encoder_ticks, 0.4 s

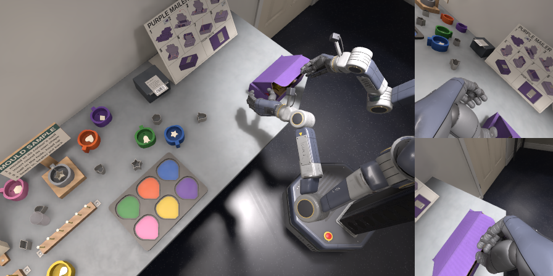R joints -21 34 -13 104 -17 -110 116, 516 -22 183, 49 53 -69, 30 -85 -43, 4, tips 15 38 124, 21 56 125, 4 57 125, -13 57 121, -28 59 109. L joints 60 40 -90 104 0 -53 130, 588 148 132, 64 -62 -46, -62 -76 19, 50, tips 15 -14 124, 21 -79 125, 4 -80 125, -12 -80 121, -27 -82 109. Torso joints 573. Base. Camera 279 775 1183, 28 -29 -92, -71 -70 1
1810,2437,1894,3235,1855,798,3369,4,15,38,124,21,56,125,4,57,125,-13,57,121,-28,59,109,2728,2509,1022,3232,2042,1446,3526,50,15,-14,124,21,-79,125,4,-80,125,-12,-80,121,-27,-82,109,573,0,0,2048

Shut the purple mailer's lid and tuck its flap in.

1810,2438,1894,3236,1856,797,3369,4,15,38,124,20,57,126,4,56,125,-13,57,121,-28,59,109,2692,2740,1003,3108,2471,1612,3331,50,15,-14,124,21,-79,125,4,-80,125,-12,-80,122,-27,-82,109,573,0,0,2048
